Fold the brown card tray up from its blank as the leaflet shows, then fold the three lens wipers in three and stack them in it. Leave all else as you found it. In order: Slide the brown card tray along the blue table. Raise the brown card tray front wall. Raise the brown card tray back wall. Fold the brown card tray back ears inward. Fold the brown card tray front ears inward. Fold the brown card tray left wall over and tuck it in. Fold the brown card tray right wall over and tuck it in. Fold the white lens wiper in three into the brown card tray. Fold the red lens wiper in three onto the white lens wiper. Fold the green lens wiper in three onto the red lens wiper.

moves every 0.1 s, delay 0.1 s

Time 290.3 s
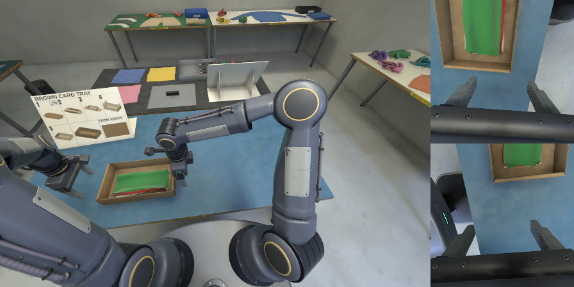C552 R470637321500600500487500599094e543550315 L374641310500600501514501401085e421536267

R539493499500500500505 L488491491500500501505
R539494499 L487491491
R539494500500500500504 L487491491500500500504
R538495500 L487491491
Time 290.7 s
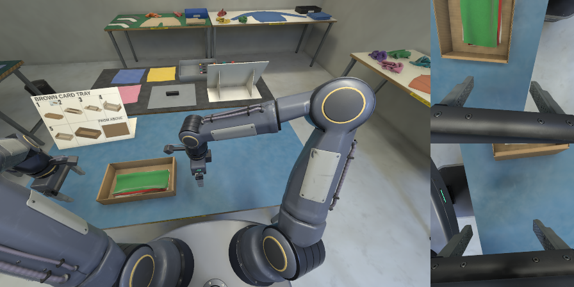C552 R486634322500600501487499599103e558546309 L368638307499600500514500401095e420536265

R537495500500500499503 L488492491500500500505
R536495499 L487492490
R536495499 L487493490500500500504
R536496499 L487493490
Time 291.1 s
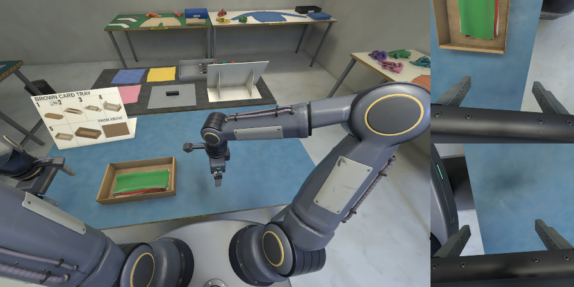C552 R501632322500600501487499599110e569542299 L363635303500600500514500401104e418536264

R535496500 L487493491
R534496500 L488493491
R535496499 L489494490
R535497499500500500500 L489494490
